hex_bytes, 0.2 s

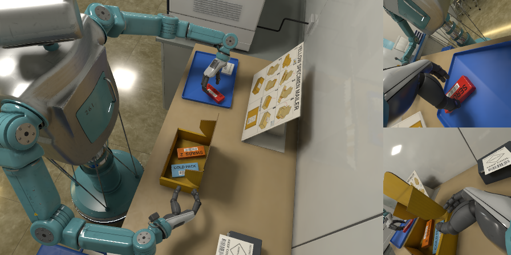R 46 883 302, 10 17 98, 96 24 -14, 40, tips 15 19 124, 21 74 126, 4 74 125. L 163 936 841, 15 97 -17, 74 0 67, 62, tips 15 -8 125, 21 -85 125, 4 -86 126. Base. Camera 1843, 6 84 54, 100 -7 0

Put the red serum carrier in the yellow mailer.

80080080080080080096D80080080080080080080080080083280094680080080059E800800800800800800800800800800800800
